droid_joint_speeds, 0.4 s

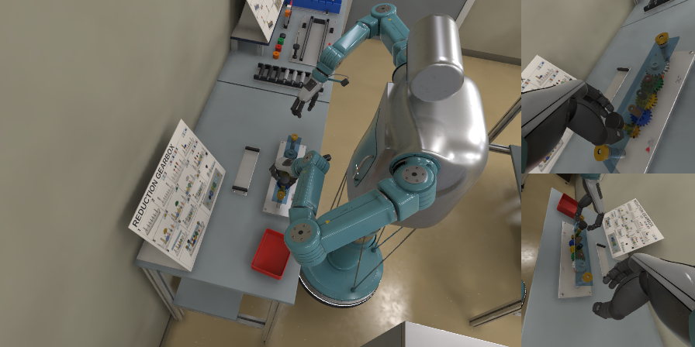R joints 73 76 -86 136 66 -47 15, 351 -209 179, 0 0 -100, 64 77 0, 40, tips 15 19 124, 21 75 125, 4 75 125. L joints 71 40 -98 130 27 -72 75, 368 76 114, -1 0 -100, -90 43 1, 36, tips 15 -19 125, 21 -71 125, 4 -70 126. Torso joints 409. Base. Camera 342 798 1180, 9 -56 -82, -97 -23 5

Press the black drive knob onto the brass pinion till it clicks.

[0.00, 0.00, 0.00, 0.01, -0.01, -0.01, 0.01, 0.58, 0.000, 0.000, 0.000, 0.000, 0.000, 0.000, 0.000, 0.000, 0.000, 0.15, 0.23, 0.11, 0.19, 0.23, -0.01, -0.11, 0.49, 0.000, 0.004, 0.000, 0.000, -0.006, 0.000, 0.000, -0.010, 0.000, 0.000, 0.000, 0.000, 0.000]
